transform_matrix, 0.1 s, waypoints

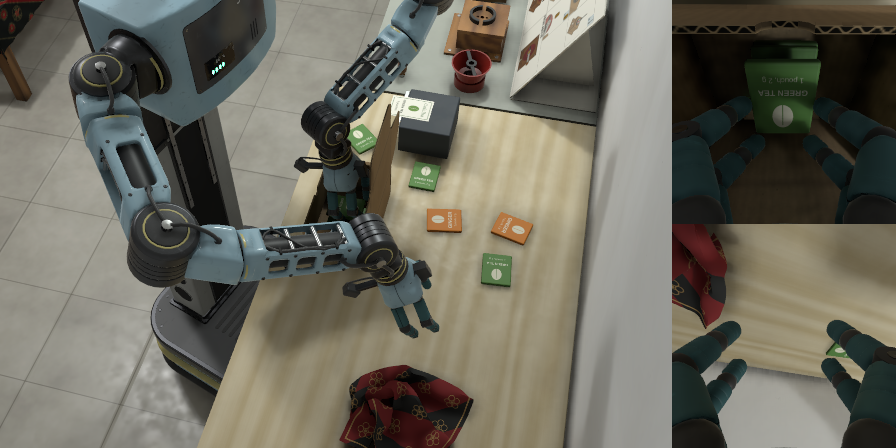R 570 -127 130, 29 23 -93, -62 79 0, 68, tips 19 -42 131, 19 42 131, -19 42 131, -19 -42 131. L 331 41 68, 21 7 -98, -31 95 1, 48, tips 18 31 131, 19 -33 131, -19 -25 131, -19 25 130. Base. Camera 865 -760 1311, -35 48 -80, 84 55 -4
right matrix: -0.730 -0.616 0.295 0.570 -0.570 0.788 0.233 -0.127 -0.376 0.002 -0.927 0.130; gripper: 0.068; thumb: 0.019 -0.042 0.131; index: 0.019 0.042 0.131; middle: -0.019 0.042 0.131; ring: -0.019 -0.042 0.131
left matrix: -0.929 -0.308 0.205 0.331 -0.299 0.951 0.074 0.041 -0.218 0.008 -0.976 0.068; gripper: 0.048; thumb: 0.018 0.031 0.131; index: 0.019 -0.033 0.131; middle: -0.019 -0.025 0.131; ring: -0.019 0.025 0.130
base: 0.000 0.000 0.000

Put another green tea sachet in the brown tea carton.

right matrix: -0.733 -0.613 0.296 0.570 -0.568 0.790 0.230 -0.127 -0.375 0.000 -0.927 0.130; index: 0.019 0.043 0.131; middle: -0.019 0.041 0.131; ring: -0.019 -0.041 0.131
left matrix: -0.927 -0.309 0.214 0.331 -0.300 0.951 0.073 0.042 -0.226 0.003 -0.974 0.047; gripper: 0.033; thumb: 0.018 0.029 0.131; index: 0.019 -0.026 0.130; middle: -0.019 -0.023 0.131; ring: -0.019 0.023 0.130
base: 0.001 0.000 -0.001
